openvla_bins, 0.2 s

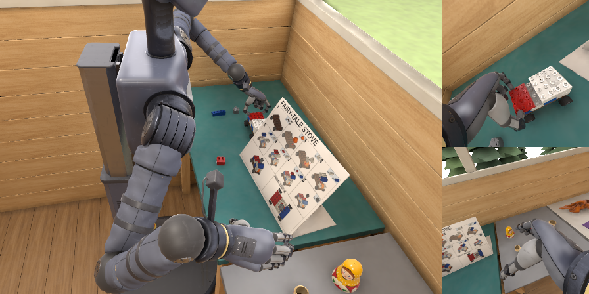R 81 174 682, 21 9 97, 94 27 -22, 96, tips 15 -12 123, 21 106 124, 4 106 125, -13 107 122, -28 104 102. L 159 -148 1500, -5 85 53, -98 7 -20, 36, tips 16 -11 113, 16 -80 111, 6 -45 63, -10 -43 56, -22 -42 51. Base. Camera 1723, 5 -74 -67

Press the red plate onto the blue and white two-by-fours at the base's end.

128 128 128 128 128 128 255 128 128 128 128 128 128 128 128 128 128 128 128 128 128 128 128 126 126 128 128 128 86 128 135 129 128 123 129 128 128 128 128 128 128 128 128 128 128 128 128
